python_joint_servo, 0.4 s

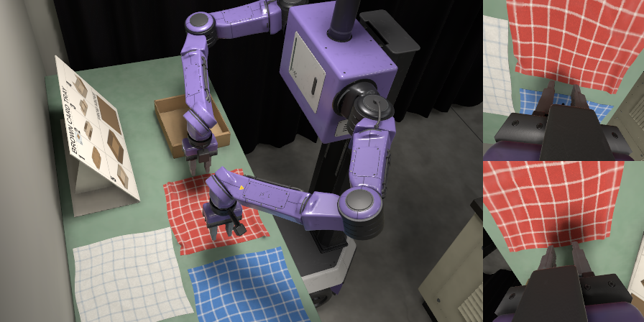R joints 81 14 83 91 -71 -96 18, 449 30 61, 1 0 -100, 100 0 1, 34. L joints 90 63 71 112 -72 -86 -14, 456 266 60, 1 0 -100, -100 0 -1, 34. Torso joints 763. Base. Camera 706 937 1185, -26 -60 -75, -94 33 7
right.servo_j([1.410, 0.244, 1.441, 1.594, -1.233, -1.681, 0.312])
right.gripper.move(0.034)
left.servo_j([1.578, 1.099, 1.243, 1.956, -1.261, -1.505, -0.252])
left.gripper.move(0.034)
torso.move(0.763)
base.move(0.000, 0.000, 0.000)

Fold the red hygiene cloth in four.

right.servo_j([1.406, 0.269, 1.374, 1.842, -1.298, -1.654, 0.536])
left.servo_j([1.558, 1.296, 1.182, 2.248, -1.399, -1.499, -0.136])
